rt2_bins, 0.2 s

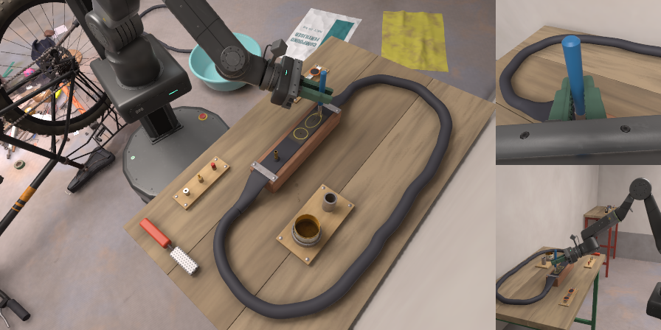R 644 284 921, 68 65 -35, 69 -72 -1, 12. Camera 995 -108 1462, -48 23 -84, 57 82 -11

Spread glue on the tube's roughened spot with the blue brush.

0 130 120 128 128 128 128 255
